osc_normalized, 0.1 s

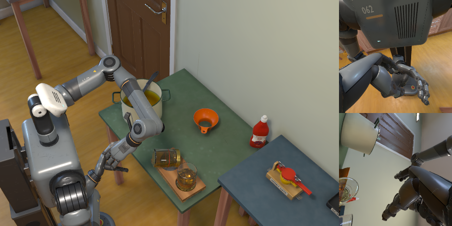R 320 37 197, 97 -22 8, 14 82 55, 96, tips 17 -13 122, 29 102 125, 6 107 125, -18 107 121. L 287 3 282, -3 41 -91, 92 37 13, 54, tips 17 -11 124, 27 -82 125, 6 -80 125, -16 -81 121. Base. Camera 121 -970 1644, 25 61 -75, 93 -37 1

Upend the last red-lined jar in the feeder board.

[0.118, -0.012, -0.015, -0.013, 0.093, 0.058, -1.00, 0.000, 0.000, 0.000, 0.000, 0.000, 0.000, 0.000, 0.000, 0.000, 0.000, 0.000, 0.000, -0.088, -0.022, 0.101, 0.004, 0.000, 0.089, -0.02, 0.000, 0.000, 0.000, 0.001, 0.015, 0.000, 0.000, 0.000, 0.000, -0.001, 0.006, 0.000, 0.000, 0.000, 0.000]
